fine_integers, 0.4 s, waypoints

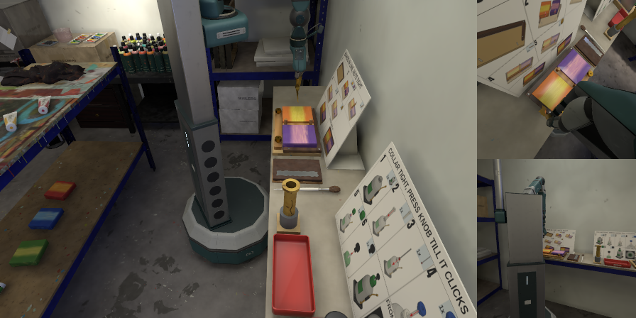R 345 -133 204, 32 51 -80, -42 -68 -60, 0, tips 14 39 125, 16 52 126, 6 44 73. Base. Camera -360 -1125 735, 29 72 -64, 91 -42 -6
34459,-13316,20433,-24142,6903,-2305,0,1436,3874,12498,1649,5196,12577,618,4361,7264,0,0,0

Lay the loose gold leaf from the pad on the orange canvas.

30080,-21227,11640,-23991,7501,-2474,0,1530,4227,12413,1688,4849,12494,615,4354,7318,14,0,-1
